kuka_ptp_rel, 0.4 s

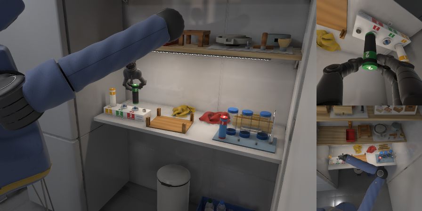R joints 114 13 -109 102 -45 -8 46, 823 235 223, 44 45 -78, -71 71 1, 30, tips 0 -26 175, 15 28 178, -15 25 177. Torso joints 623. Base. Camera -46 -1044 652, 60 72 -34, 77 -64 0

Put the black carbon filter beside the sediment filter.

PTP_REL {A1 -1.01, A2 -7.12, A3 1.13, A4 -4.74, A5 0.60, A6 0.81, A7 0.42}
GRIP(15.2)
